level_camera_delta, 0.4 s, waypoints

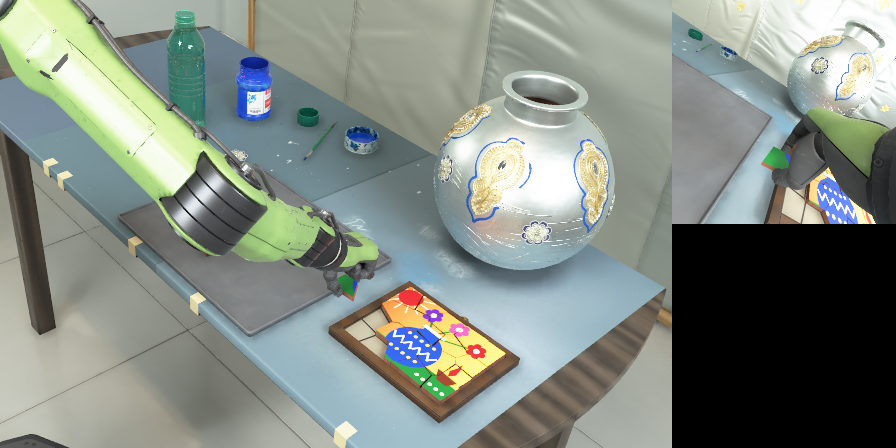R 86 864 1053, 7 98 17, 71 -17 69, 15, tips 15 26 124, 15 68 125, 7 45 64, -10 43 57. Base. Camera 932, 5 58 81, 100 -8 0

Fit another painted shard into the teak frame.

R546506418497501511486t501513497i502489497m500500499r500500500 B500500500
